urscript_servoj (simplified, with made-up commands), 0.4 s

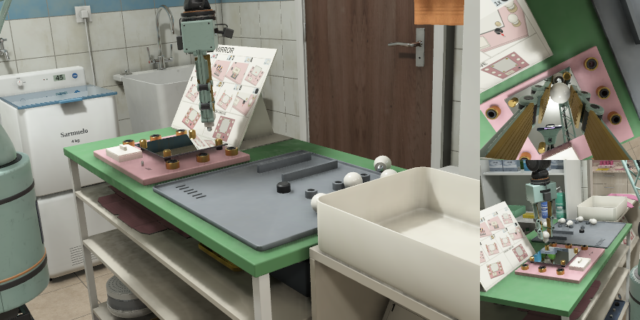R joints 16 22 125 -3 33 -158, 588 -172 122, 0 -3 -100, -58 -82 3, 37. Torso joints 51. Base. Camera -170 -1557 430, 50 82 -27, 84 -54 -7
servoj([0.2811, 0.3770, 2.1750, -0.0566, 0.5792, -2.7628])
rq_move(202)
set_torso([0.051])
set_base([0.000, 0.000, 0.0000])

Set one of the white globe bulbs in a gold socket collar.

servoj([0.1098, 0.3625, 2.2026, -0.0047, 0.5757, -2.8660])
rq_move(213)
set_base([0.000, 0.000, -0.0001])
